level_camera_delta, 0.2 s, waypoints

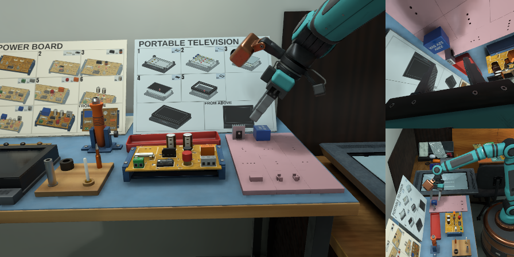R 159 207 711, -52 84 16, -28 1 -96, 56. Camera 283, -1 33 94, 100 2 0

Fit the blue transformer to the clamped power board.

R519515513499470501500
